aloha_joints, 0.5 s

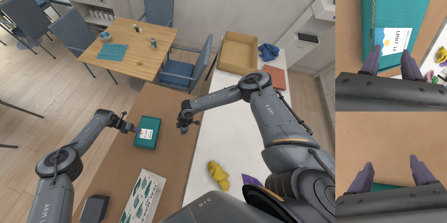R joints 76 39 -121 102 -52 -18 75, 380 -218 132, 0 0 -100, -96 27 0, 75. L joints 68 12 -112 43 -55 39 -89, 504 89 130, -31 -48 -82, -49 -66 57, 44. Torso joints 608. Base. Camera 215 -25 938, 38 -18 -91, -42 -91 0
[1.191, 0.212, -1.959, 0.744, -0.951, 0.673, -1.556, 0.46, 1.333, 0.676, -2.117, 1.779, -0.912, -0.314, 1.316, 0.79, 0.608, 0.000, 0.000, 0.000]

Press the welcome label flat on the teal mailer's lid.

[1.201, 0.217, -1.960, 0.750, -0.959, 0.673, -1.556, 0.46, 1.333, 0.675, -2.117, 1.778, -0.912, -0.314, 1.316, 0.79, 0.608, 0.000, 0.000, 0.000]
